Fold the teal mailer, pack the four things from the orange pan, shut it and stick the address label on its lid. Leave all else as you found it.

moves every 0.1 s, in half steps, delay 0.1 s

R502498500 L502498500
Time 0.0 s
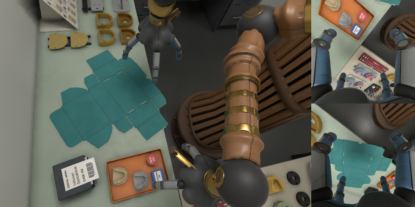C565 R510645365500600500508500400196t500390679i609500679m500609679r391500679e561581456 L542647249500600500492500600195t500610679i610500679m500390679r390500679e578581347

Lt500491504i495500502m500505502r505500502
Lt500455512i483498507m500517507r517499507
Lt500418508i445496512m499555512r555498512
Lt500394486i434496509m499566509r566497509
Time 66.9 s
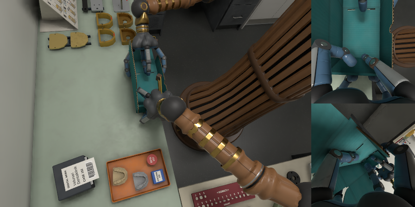C565 R508684372518560422515420442032t500468675i576505681m500520679r412492677e584647482 L516687332487591539558474577023t500507682i535500632m498464633r462498635e600602237

L504504486459500493500t500472481m504503499r504507500
L504504486459500493500t500470481m504504498r504507499
L504506486459500493500t500469480r505508499e421460537
L504510484461500493500m508505496r508508496e423462541
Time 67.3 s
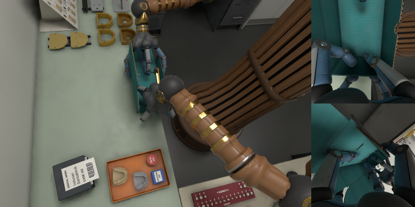C565 R508684373518560422514420442035t500466678i577505681m500520679r413496678e584647482 L516687331491598518557490582030t500511684i535500632m494462636r458497640e587596242

L504516484466502494500t500466478m510506496r510509494e439476539
L504524484476502495500t500462475m511507495r511509492
L504524482492502497500t500461473m513508494r512510491
L504522482506502499500t500460472r513510490
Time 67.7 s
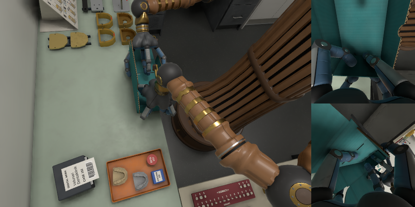C565 R508684373518559422514420442035t500466678i577505681m500520679r413497678e584647482 L516687331492599509556497583032t500511684i535500632m493460637r457496641e584595244

L504520484514502502500t500459471m513508493r514511489
L504514484516504504500m512509492r514511488e541518481
L501504488518504504500t500463474m510509492r512511489e539512480
L501488490514502502500t500463473m510509493r512511488e528504483
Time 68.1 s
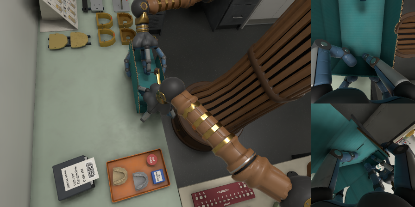C565 R508684373518560422514420442035t500466678i577505681m500520679r413497678e584647482 L516688332488595530557482580025t500508682i535500632m499463632r462498636e598601237

L501464494498500500500m508509494r512509487e493480493
L498456496478500495500r509507489e451452504
L498470496455502491500m504505497r507505492
Rt500496504r500504501 L499490494437502488500t500466475m503504499r506504496
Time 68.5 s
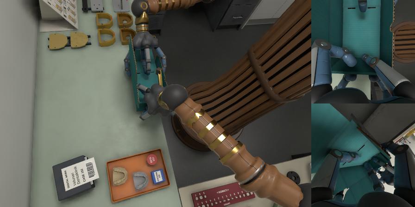C565 R508684373518559421514419443030t500471676i577505681m500520679r413498678e585648482 L516681333489594531557480580019t500506681i535500632m505468627r470505623e592595238

Rt500494506r500506501 L499502494431502488500t500466475m504504501r504503498
Rr500507502 L501512494429502488500t500465475m504505501r506503499e361440602
Rt500485508r501504502 L503522494431502488500t500463475m506506499r506504502e370452613
Rt500478508r501499500 L505526493437502486500t500461474m508507498r507504503e390470614
